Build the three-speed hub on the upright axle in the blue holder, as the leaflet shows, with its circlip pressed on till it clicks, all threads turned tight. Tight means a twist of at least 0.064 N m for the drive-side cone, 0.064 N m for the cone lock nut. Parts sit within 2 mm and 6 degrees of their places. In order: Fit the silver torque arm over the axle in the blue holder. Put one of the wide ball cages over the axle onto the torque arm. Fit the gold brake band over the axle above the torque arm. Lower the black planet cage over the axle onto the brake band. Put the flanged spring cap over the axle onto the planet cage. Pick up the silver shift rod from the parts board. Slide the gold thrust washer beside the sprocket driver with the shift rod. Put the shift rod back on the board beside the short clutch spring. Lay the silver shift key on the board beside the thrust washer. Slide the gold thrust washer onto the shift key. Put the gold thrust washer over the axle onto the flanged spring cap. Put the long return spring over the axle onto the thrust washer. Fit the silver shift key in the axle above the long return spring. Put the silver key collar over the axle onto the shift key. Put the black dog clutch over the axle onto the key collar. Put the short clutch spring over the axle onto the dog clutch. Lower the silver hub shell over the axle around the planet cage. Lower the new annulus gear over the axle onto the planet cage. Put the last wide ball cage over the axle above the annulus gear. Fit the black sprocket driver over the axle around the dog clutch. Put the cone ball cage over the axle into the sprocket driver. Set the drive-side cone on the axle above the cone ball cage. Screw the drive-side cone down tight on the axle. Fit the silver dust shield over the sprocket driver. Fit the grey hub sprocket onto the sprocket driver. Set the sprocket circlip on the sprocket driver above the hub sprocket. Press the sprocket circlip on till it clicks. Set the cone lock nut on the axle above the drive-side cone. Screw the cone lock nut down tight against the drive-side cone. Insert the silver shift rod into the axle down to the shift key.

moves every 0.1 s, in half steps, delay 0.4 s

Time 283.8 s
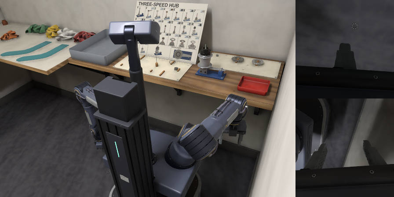C536 R575710439501600500598499480072e526640379 L386826544500600500498500400000e382690547

L501506497500500500540
L500516496500498500500
L500532491
L501546488500498500500
L501564484500496500500
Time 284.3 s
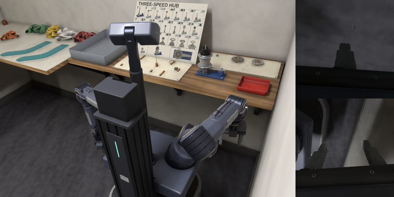C536 R575711439501600500598499480072e526641379 L386827544500600500499500400000e382690547

L500578482501494502500
L501584479501494502500
L501584479500494500500
L501584479500494500500
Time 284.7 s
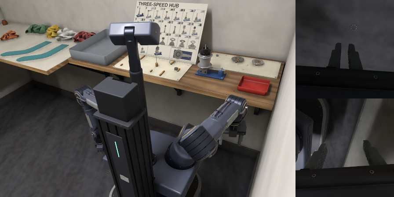C536 R575711439501600500598499480072e526641379 L386833542500600500500500400021e381696546

L501580479
L503570483500496500500
L500554487
L499538489501496502500
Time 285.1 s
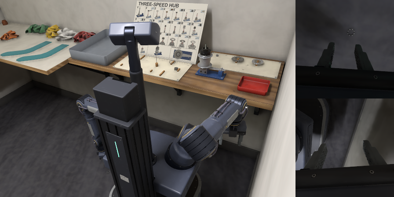C536 R575711439501600500598499480072e526641379 L386850538500600500504500400040e380713543

L499524494
L498512496
hold
hold
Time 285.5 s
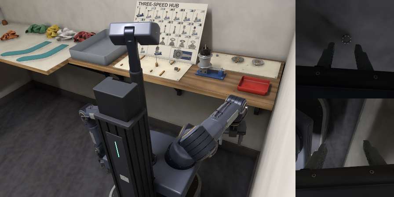C536 R575711439501600500598499480072e526641379 L386864534500600500507500400040e382728539

hold
L500504500
L500510500
L502520499
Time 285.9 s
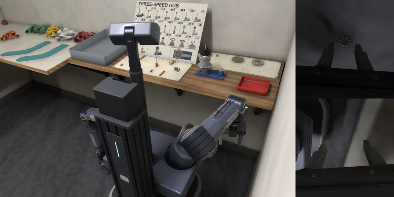C536 R575711439501600500598499480072e526641379 L386868533500600500508500400040e382731537

L502526499
L500526500
L500522500
L500516500
L500512500
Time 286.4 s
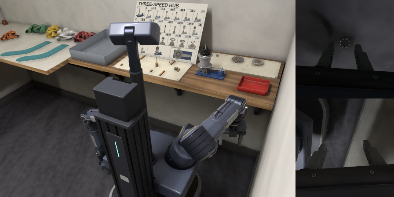C536 R575711439501600500598499480072e526641379 L386870533500600500508500400040e383733537

L498508501
hold
hold
hold
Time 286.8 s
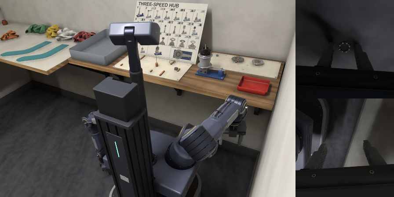C536 R575711439501600500598499480072e526641379 L386875533500600500508500400040e385738535

hold
L500500500
L500498500500500500496
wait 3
L500500500500500500496
hold
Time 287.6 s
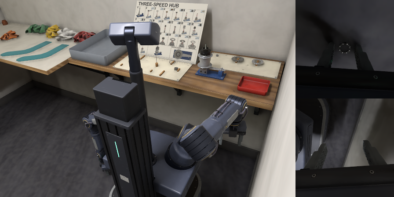C536 R575711439501600500598499480072e526641379 L386876534500600500508500400040e385739535

L500500500500500500496
L500498500
L500498500500500500496
hold
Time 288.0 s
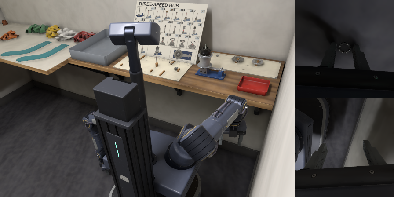C536 R575711439501600500598499480072e526641379 L386876534500600500508500400032e385739535

L500500500500500500496
hold
L500498500500500500496
L500494500
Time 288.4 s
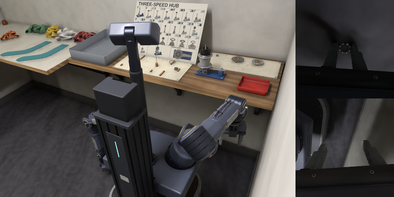C536 R575711439501600500598499480072e526641379 L386876534500600500508500400025e385739535

L500490500
L502482499
L502476499
L498478501
L498486501
hold
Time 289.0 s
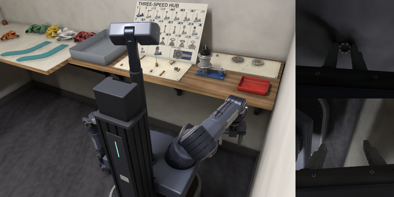C536 R575711439501600500598499480072e526641379 L386875534500600500508500400024e385738535

hold
L502498499
hold
hold
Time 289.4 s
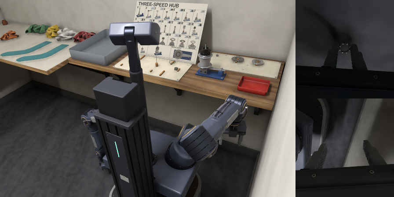C536 R575711439501600500598499480072e526641379 L386871534500600500508500400024e383734536

L500500500
hold
L500494500
L501484502
L502466504
L503448505
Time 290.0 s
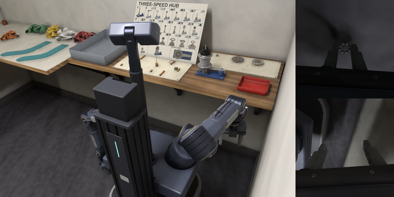C536 R575711439501600500598499480072e526641379 L386871534500600500508500400024e383734537

L501426506
L502406508e480408517
L503392510
L505384511
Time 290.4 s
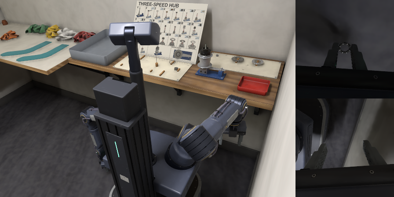C536 R575711439501600500598499480072e526641379 L386864534500600500508500400024e382728539

L505382511
L505382511
L505384511
L504380512
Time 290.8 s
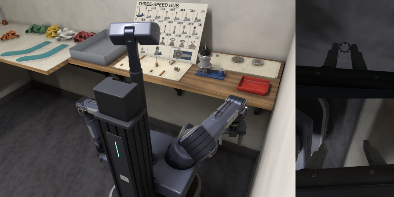C536 R575711439501600500598499480072e526641379 L387847536500600500508500400024e379713542

L504380512
L505384509
L505380509
L505380509
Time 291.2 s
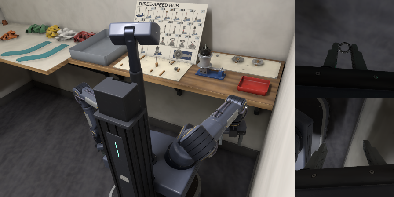C536 R575711439501600500598499480072e526641379 L388822538500600500508500400024e380689545

L505382509
L505384509
L504380507e571390450
L505380504500498500500
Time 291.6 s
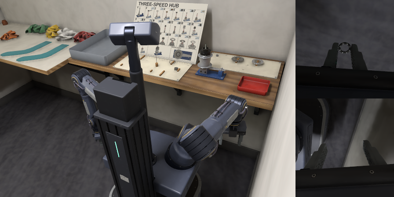C536 R575711439501600500598499480072e526641379 L389798540500600500508500400024e386665542

L505380504
L504382503499498498500
L502382504
L504382503497498499500
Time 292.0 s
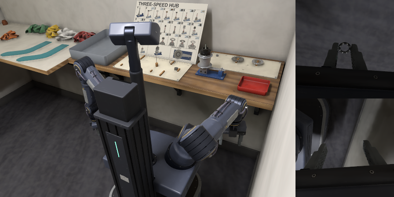C536 R575711439501600500598499480072e526641379 L390774541500600500508500400024e399641533

L504380503498498501500
L502384504500498500500
L502382504500498500500
L502380504
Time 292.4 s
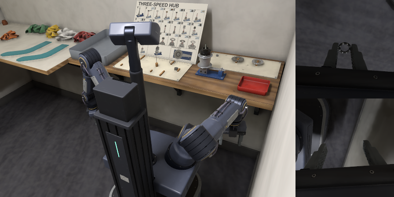C536 R575711439501600500598499480072e526640379 L391750542500600501509500400024e414624517

L504378503498496501500
L504382503
L505380504499498498500
L503380505499498498500e527500464
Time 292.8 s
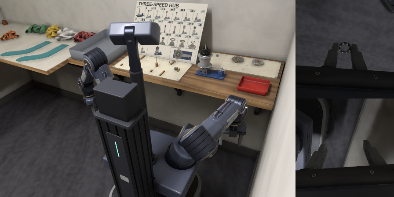C536 R576711439501600500598499480072e526640379 L391726542500600501511501401024e426616498

L503382505e521500476
L502378504e515500481
L505378504500498500500e507500487
L505382504500496500500e503500496
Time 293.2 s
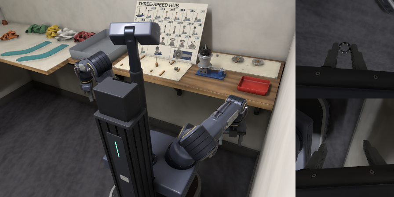C536 R576711438501600500598499480072e526640379 L392702543500600500512501401024e434615484

L505382504e497500504
L505386506499498498500e493500513
L515394508499496498500
L530414511498494501500
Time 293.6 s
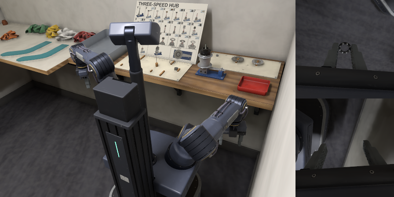C536 R576711439501600500598499480072e526640379 L393677543500600501514501401024e437615479

L552434518498492501500
L573458524500490500500
L591480528499490498500
L603496531500488500500
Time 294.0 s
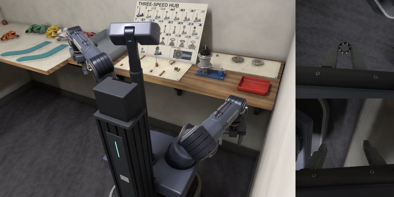C536 R576711438501600500598499480072e526640379 L397653544500600500517500401024e436615480

L611504533500486500500e509498500
L616506533501486497500e510498506
L616508533501486497500e503498514
L617508535501486497500e496498522
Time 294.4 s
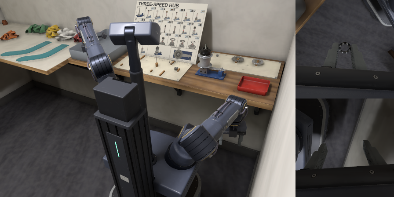C536 R576711438501600500598499480072e526640379 L411648549499600500523500403024e436615480

L612508535502486499500e491498531
L605512534501488497500e487498540
L595518532501488497500
L583524534501488497500
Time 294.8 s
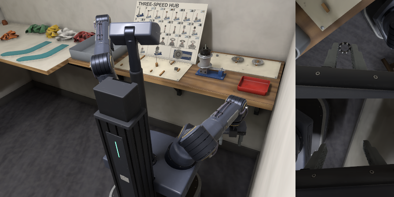C536 R576711439501600500598499480072e526640379 L434649555499600500533500405024e438615481

L571526533501490497500
L556530530499492498500e469508558
L545528526502492499500e492504542
L537526524502492499500e525496519
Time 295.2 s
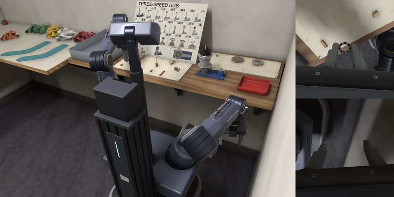C536 R576711439501600500598499480072e526641379 L455652562499600500541500409024e435615489

L532522519502494499500
L523518515500496500500
L513512509
L506506504
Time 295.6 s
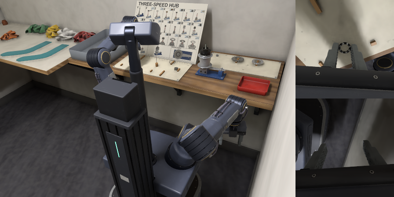C536 R576711439501600500598499480072e526641379 L466658567499600500546500411024e430616500

hold
L500498500
L498498501
hold
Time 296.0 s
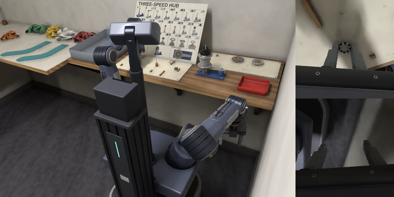C536 R576711439501600500598499480072e526640379 L470661570499600500549500413024e438614500

hold
hold
L499500498
hold
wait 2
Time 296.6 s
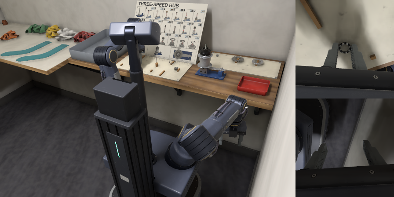C536 R576711439501600500598499480072e526640379 L471661570500600500549500413024e438614500

R500498500
R500496500
R500492500e499494498 Le494494501
R500488500e499488498 L499500498
R500484500e500484500 Le491484500
R497482499e500482500 Le495482498
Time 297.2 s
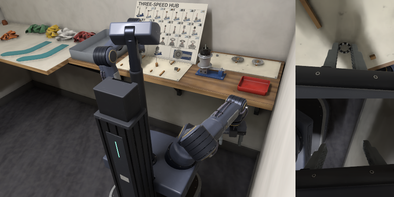C536 R576711439501600500598499480072e526640379 L471661570500600500549500413024e438614500

R497478499e500478500 Le496478500
R500474500e500474500 Le494474501
R500470500e500470500 Le492472502
R500468500e500468500 Le494468501
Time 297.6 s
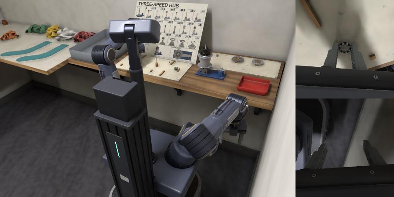C536 R576708439501600500598499480072e526638379 L470662570500600500549500413024e437613500

R500466500e500464500 L498500501e494466501
R500464500e500462500 Le496464500
R500460500e500460500 Le496460502
R500456500e500458500 L500500500e499456503
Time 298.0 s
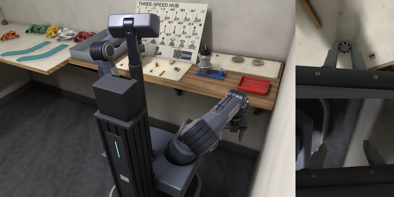C536 R576703439501600500598499480072e526633379 L471662570500600500549500413024e436608500

R500456500e500456500 Le501456502
R500456500e500456500 Le505456502
R499454498e500458500 Le507456501
R499452498e499458498 Le508456503
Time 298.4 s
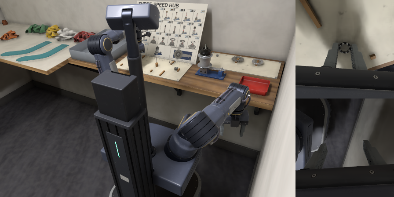C536 R576695439501600500598499480072e526626379 L470662570500600500549500413024e435600501

R498450501e497456499 Le511456503
R498452501e498456501 Le513456503
R500452500e500456500 Le515456503
R500452500e500456500 Le516456505
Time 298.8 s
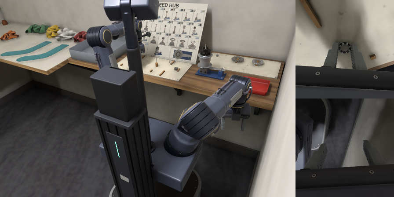C536 R576686438501600500598499480072e526617379 L470662570499600500549500413024e436591501

R500454500e500458500 Le519456506
R499458498e500458500 Le519456506
R499456498e500456500 Le522456507
R498458501e500456500 Le522456509
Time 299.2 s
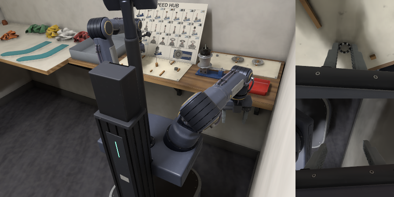C536 R576674439501600500598499480072e526606379 L470662570499600500549500413024e440580502

R498458501e500456500 Le523458511
R500458500e500456500 Le524458512
R499460498e500458500 Le524460512
R500460500e500456500 Le525460514
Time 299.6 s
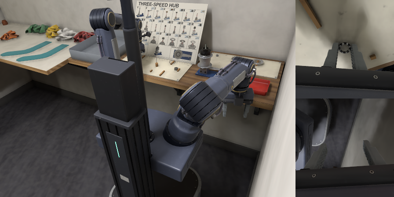C536 R576667438501600500598499480072e526599379 L470662570499600500549500413024e443573503

R500464500e502456499 Le523460515
R500466500e503456501 L500498500e523462515
R498470501e500464500 Le521468514
R500472500e500470500 L499498498e517474511
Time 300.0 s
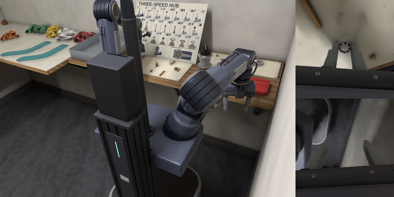C536 R576658438501600500598499480072e526590379 L470662570499600500549500413024e448565506

R499474498e500476500 Le512480510
R499476498e500480500 Le509482509
R498482501e500484500
R500486500e500488500
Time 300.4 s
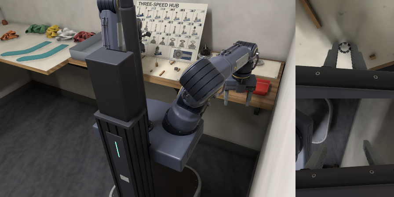C536 R576651439501600500598500480072e526581379 L470662570499600500549500413024e454556510

R500490500e500492500 L498496501
Re500496500
L500498500
hold
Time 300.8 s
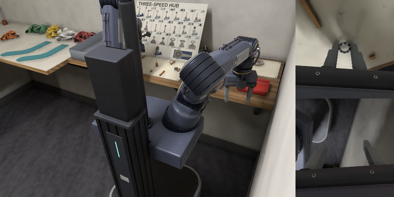C536 R576648439501600500598499481072e526577379 L470662570499600500549500413024e456553511

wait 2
R499494498 L500496500
R499484498e500486500 L500486500e500486500
R498470501e500468500 L497470499e501468502
R498456501e500456500 L497454499e499456498
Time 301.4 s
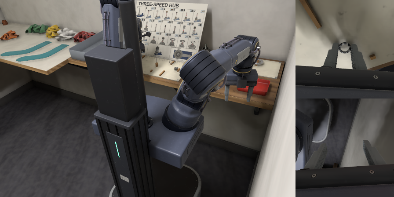C536 R576647439501600500598500480072e526576379 L470661570499600500549500413024e456553512

R500444500e497456499 L497444499e495452494
R499446498e497458499 L500446500e495454496
R497452499e500458500 L500452500e499456498
R497458499e500456500 L500458500e503456501
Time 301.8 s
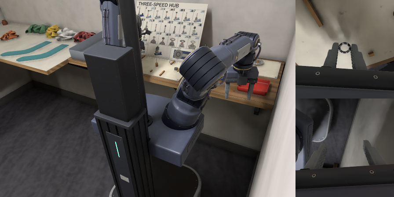C536 R576643439501600500598499480072e526574379 L470657570500600500549500413024e456550512

R500454500e500456500 L500456500e500456500
R500456500e500456500 L499456498e500456500
R500456500e500456500 L499456498e500456500
R497462499e500456500 L497460499e504456503
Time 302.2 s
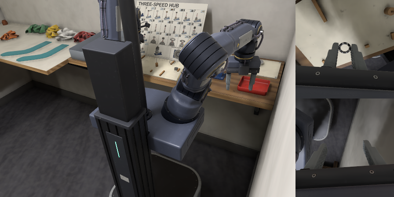C536 R576632439501600500598499480072e526565379 L470647570500600500549500413024e455541511

R497472499e501458502 L498472501e508462507
Le505478506
R500496500
hold
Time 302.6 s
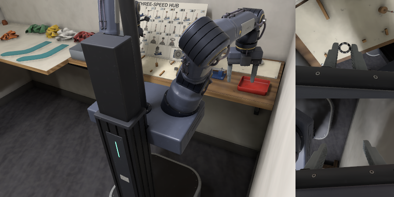C536 R576623439501600500598499480072e526556379 L471638570500600500549500413024e455532511

L500496500
hold
R501498502 L502498499
R504500507 L509496495e508498494
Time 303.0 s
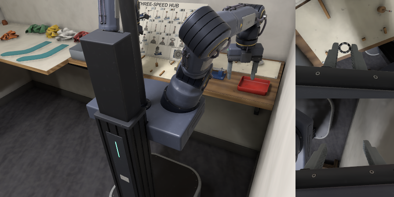C536 R576621439500600500598500480072e526550379 L470636570499600500549500413024e456527512

R510502515500502500500 L520492490e520498486
R519506528500504500500 L537488481e530500476
R529508544500508500500 L554484475e529500469
R538510557500508500500 L574478469
